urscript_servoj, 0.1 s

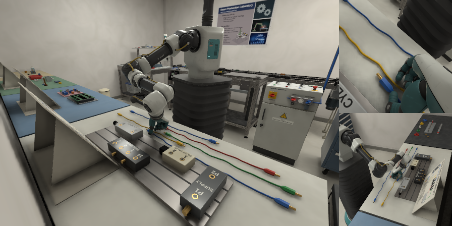R joints -14 62 105 86 -109 -109, 204 -454 1, -14 -19 -97, -65 76 -5, 12, tips 17 27 107, 17 66 108, 6 43 75, -10 40 66, -21 39 60. Torso joints 435. Base. Camera 841 -698 385, -82 43 -38, 46 89 0
servoj([-0.2360, 1.0834, 1.8358, 1.4950, -1.9030, -1.9051])
rq_move(222)
set_thumb([0.017, 0.027, 0.107])
set_index([0.017, 0.066, 0.108])
set_middle([0.006, 0.043, 0.075])
set_ring([-0.010, 0.040, 0.066])
set_little([-0.021, 0.039, 0.060])
set_torso([0.435])
set_base([0.000, 0.000, 0.0000])

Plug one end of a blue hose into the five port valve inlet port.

servoj([-0.2354, 1.0831, 1.8341, 1.4955, -1.9036, -1.9063])
rq_move(223)
set_thumb([0.017, 0.027, 0.106])
set_ring([-0.010, 0.040, 0.065])
set_base([0.000, 0.000, 0.0002])
